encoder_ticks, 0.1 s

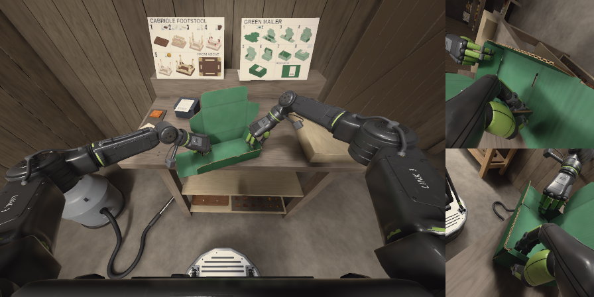R joints 83 29 -96 53 128 -75 -90, 558 -155 910, 1 0 -100, -26 96 -1, 12, tips 16 37 123, 24 63 125, 6 64 124, -10 42 58, -21 41 53. L joints 68 40 -84 92 85 -40 -55, 540 86 881, 42 -1 -91, 4 100 0, 0, tips 14 -34 123, 23 -45 124, 5 -46 122, -10 -44 56, -22 -42 51. Torso joints 443. Base. Head 0 49. Camera 102 0 1409, 66 0 -75, 0 -100 0
2993,2372,954,2650,3508,1195,1028,12,16,37,123,24,63,125,6,64,124,-10,42,58,-21,41,53,2825,2502,1096,3091,3011,1587,1427,0,14,-34,123,23,-45,124,5,-46,122,-10,-44,56,-22,-42,51,443,0,0,2048,2047,2603

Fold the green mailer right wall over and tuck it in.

2986,2373,961,2640,3514,1190,1016,0,18,61,112,21,47,120,6,50,119,-10,42,58,-21,41,53,2824,2502,1096,3089,3013,1588,1424,0,21,-74,102,16,-27,114,5,-34,114,-10,-44,56,-21,-41,51,443,0,0,2048,2048,2601
